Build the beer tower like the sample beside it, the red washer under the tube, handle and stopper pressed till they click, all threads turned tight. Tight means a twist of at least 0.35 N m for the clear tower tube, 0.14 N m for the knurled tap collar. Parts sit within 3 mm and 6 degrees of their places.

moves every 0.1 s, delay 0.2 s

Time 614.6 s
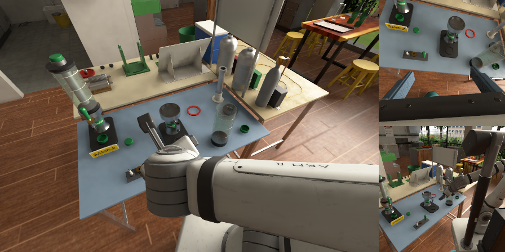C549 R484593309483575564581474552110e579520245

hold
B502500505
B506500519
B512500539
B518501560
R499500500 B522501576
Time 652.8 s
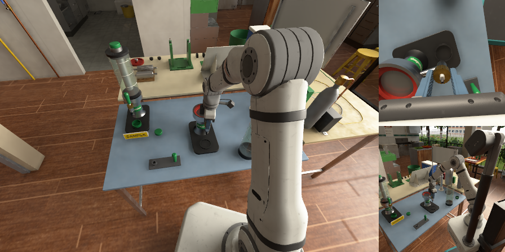C549 R522651383500600500471500404033e534532313

R499500501500558500500
R499500501501558500500
R499500501501557500500
R500500501501557499500
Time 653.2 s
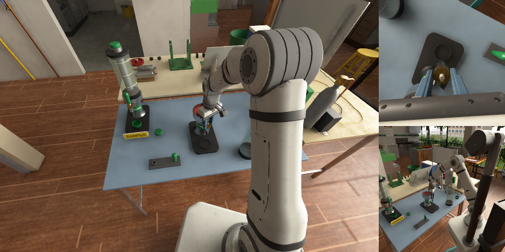C549 R522651383500600499410500457033e534532314

R500500501500558499500
R500500501500558499500
R500500501500558499500
R500500501500558499500
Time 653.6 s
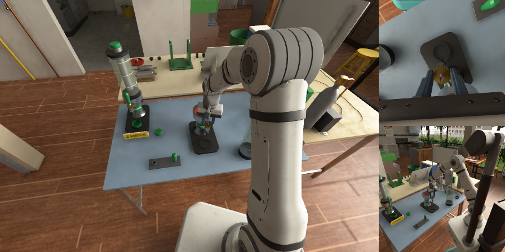C549 R522651383500600500404500528033e534532314

R500500501500558499500
R500500500500557499500
R500500500500557499500
R500500500500558499500
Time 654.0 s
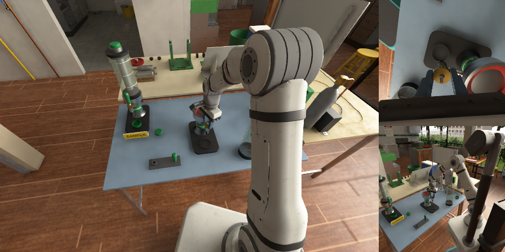C549 R522651383499600500466500594033e534532313

R500500500500558499500
R500500500500557499500
R500500500500557500500
R500500500500558500500
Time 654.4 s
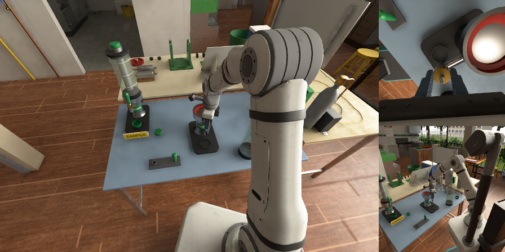C549 R522651383500600500546500589033e534532313

R500500500500546499511
R500500500500524500500
hold
hold
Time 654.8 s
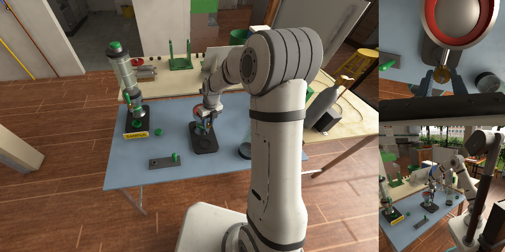C549 R522651383500600500593500537039e534532314

R500499500500487500500
R500499500500465500500
R500500500500449500500
R500500500500443500500
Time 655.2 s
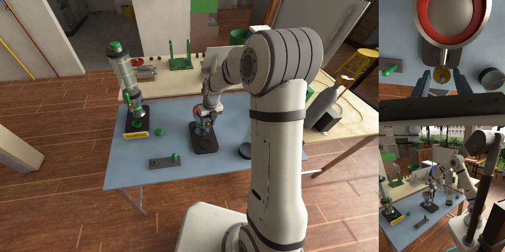C549 R522651383500600500588500547044e534532314

R500500500500442500500
R500500500500442501500
R500500500500443501500
R500500500500443500500
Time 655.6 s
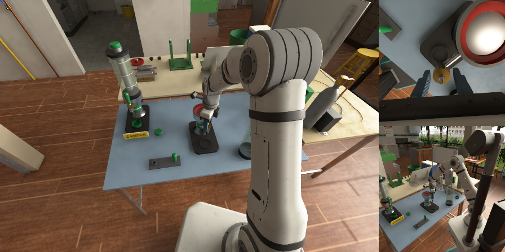C549 R522651383500600500526500596044e534532314

R500499500500442500500
R500499499500442500500
R500500500500443501500
R500500500499443501500
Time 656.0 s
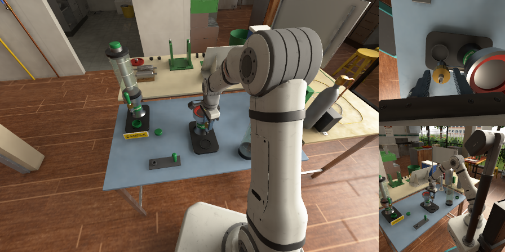C549 R522651383500600500447500584044e534532313

R500500500499442500500
R500500500500442500500
R500500499500442500500
R500500500500443500500
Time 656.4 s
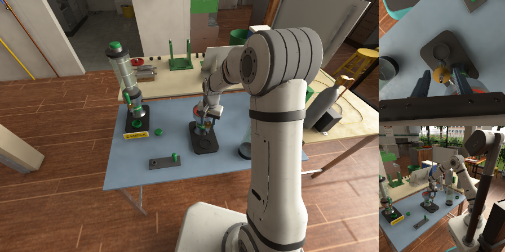C549 R522651383500600500402500518044e534532313

R500500500500443501500
R500500500500443501500
R500499499500442500500
R500499500500442500500
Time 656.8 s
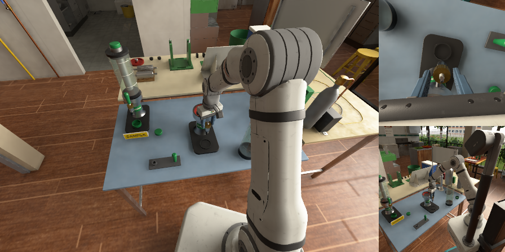C549 R522651383500600500420500440044e534532314

R500500500500442500500
R500500500500443500500
R500500500500443500500
R500500500500442501500
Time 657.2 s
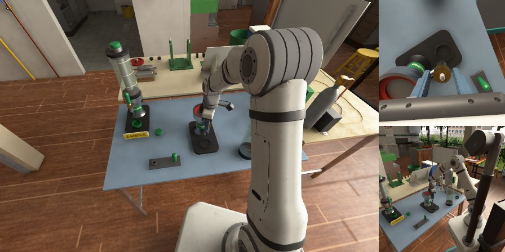C549 R522651383500600500491500400044e534532313

R500500500500442501500
R500500500500443500500
R500499499500443500500
R500499499500442500500
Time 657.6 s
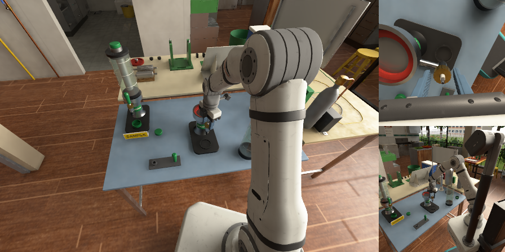C549 R522651383500600500568500426044e534532313

R500500500500453501460
R500500500500471500460
R500500500500487500460
R500500500500496500462
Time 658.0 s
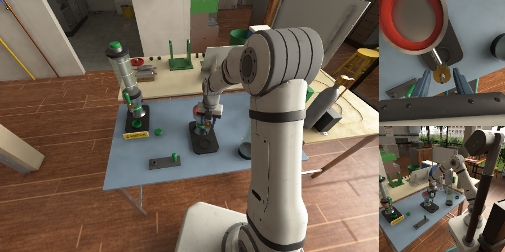C549 R522651383500600500599500490043e534532314

hold
hold
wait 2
R500500500500523500500
R500500500500546500500
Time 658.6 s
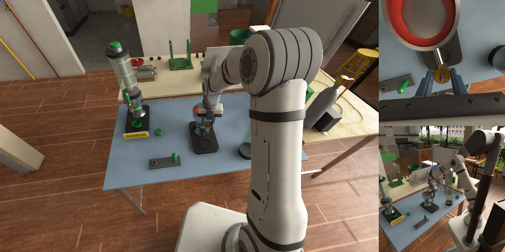C549 R522651383500600500600500496033e534532314

R500500500500557500500
R500500500500558500500
R500500500500558500500
R500500500500558499500
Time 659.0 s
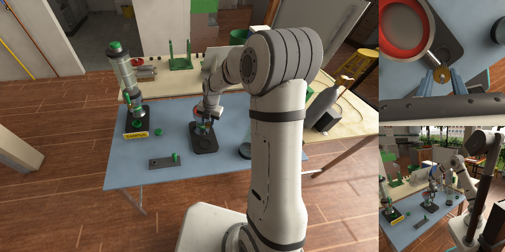C549 R522651383500600500579500438033e534532314

R499500500500558499500
R499500500500558499500
R499500500500558500500
R499500500500558500500
